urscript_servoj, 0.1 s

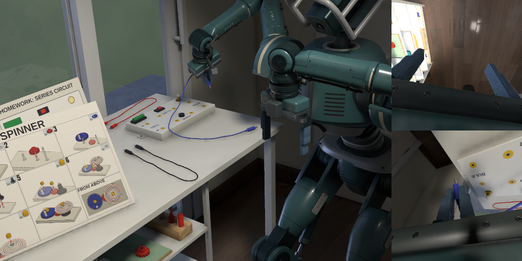R joints 50 141 -62 136 -89 93 -86, 81 -540 918, -39 -36 -85, 92 -12 -37, 11. L joints 122 37 -95 105 -62 97 -111, 396 130 1006, 0 0 -100, 0 100 0, 110. Torso joints 261. Base. Camera 1313 989 1615, -55 -72 -41, -78 63 -6
servoj([0.8766, 2.4680, -1.0756, 2.3667, -1.5598, 1.6265, -1.5019]) # right
rq_move(230) # right
servoj([2.1212, 0.6479, -1.6635, 1.8393, -1.0831, 1.6863, -1.9415]) # left
rq_move(0) # left
set_torso([0.261])
set_base([0.000, 0.000, 0.0000])

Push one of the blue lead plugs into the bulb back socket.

servoj([1.0160, 2.4672, -1.2054, 2.3444, -1.7630, 1.5625, -1.2522]) # right
rq_move(254) # right
servoj([2.1199, 0.6474, -1.6646, 1.8396, -1.0850, 1.6852, -1.9414]) # left
